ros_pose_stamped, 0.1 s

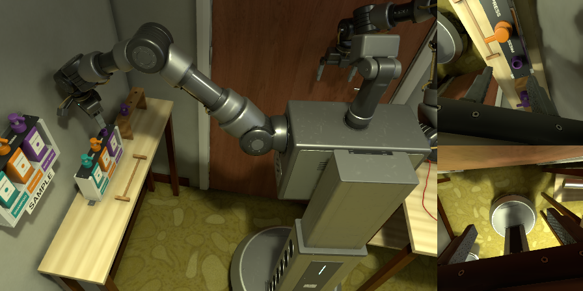R 452 -69 290, 0 0 -100, 0 -100 0, 110. L 214 793 251, 10 -10 -99, 68 73 0, 54. Base. Camera -594 380 1107, 64 -1 -77, 2 -100 3
right_pose: {position: {x: 0.4522, y: -0.0687, z: 0.2901}, orientation: {x: 1.000, y: 0.000, z: 0.000, w: 0.001}}
right_gripper: {position: 0.1100}
left_pose: {position: {x: 0.2139, y: 0.7928, z: 0.2508}, orientation: {x: 0.364, y: 0.929, z: -0.028, w: 0.067}}
left_gripper: {position: 0.0539}
base: {forward: 0.0000, left: 0.0000, turn_left: 0.000}

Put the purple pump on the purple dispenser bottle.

right_pose: {position: {x: 0.4523, y: -0.0691, z: 0.2901}, orientation: {x: 1.000, y: 0.000, z: 0.000, w: 0.000}}
left_pose: {position: {x: 0.2544, y: 0.7814, z: 0.2430}, orientation: {x: 0.179, y: 0.981, z: -0.014, w: 0.073}}
base: {forward: -0.0002, left: 0.0000, turn_left: 0.000}
